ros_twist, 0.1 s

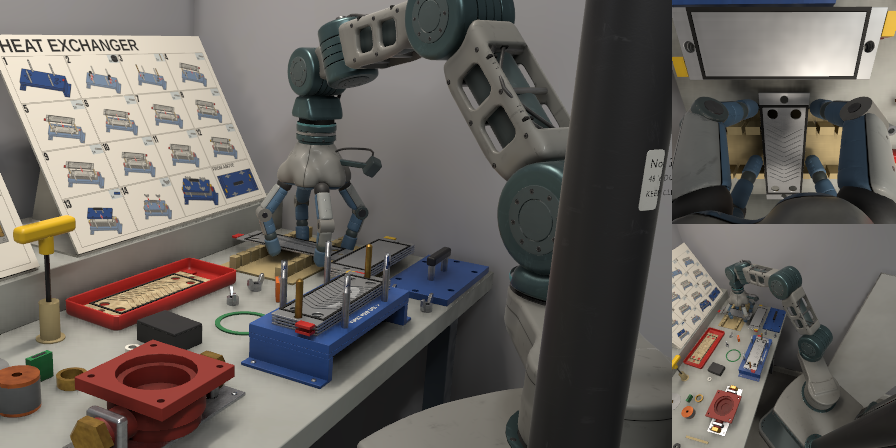R 662 -12 30, 0 0 -100, 20 98 0, 95, tips 0 -57 157, 57 0 157, 0 57 157, -57 0 157. Base. Camera -356 491 369, 85 -45 -26, -46 -89 5

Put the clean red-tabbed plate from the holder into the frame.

twist: {linear: {x: 0.000, y: 0.000, z: 0.000}, angular: {x: 0.00, y: 0.00, z: 0.00}}
gripper: {position: 0.071}
thumb: {thumb_x: 0.000, thumb_y: 0.106, thumb_z: -0.019}
index: {index_x: -0.154, index_y: 0.000, index_z: -0.028}
middle: {middle_x: 0.000, middle_y: -0.157, middle_z: -0.029}
ring: {ring_x: 0.158, ring_y: 0.000, ring_z: -0.029}
cmd_vel: {linear: {x: 0.000, y: 0.000}, angular: {z: 0.00}}
